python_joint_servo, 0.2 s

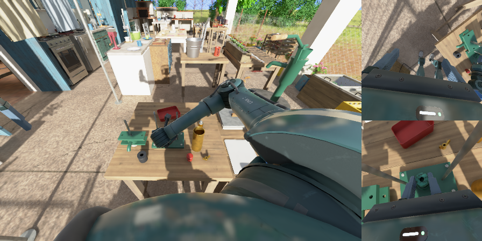R joints 77 39 -113 109 -152 87 123, 491 -234 68, 58 -40 -71, -57 -82 0, 31. L joints 109 37 -98 76 104 -97 38, 541 232 329, 0 0 -100, 0 -100 0, 110. Torso joints 420. Base. Head -35 43. Camera 97 -48 572, 59 -42 -69, -58 -82 0
right.servo_j([1.345, 0.673, -1.974, 1.906, -2.657, 1.514, 2.151])
right.gripper.move(0.031)
left.servo_j([1.902, 0.650, -1.714, 1.322, 1.812, -1.694, 0.668])
left.gripper.move(0.110)
torso.move(0.420)
base.move(0.000, 0.000, 0.000)
head.move(-0.615, 0.757)

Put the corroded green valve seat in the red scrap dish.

right.servo_j([1.454, 0.732, -1.968, 2.012, -2.602, 1.523, 2.078])
right.gripper.move(0.000)
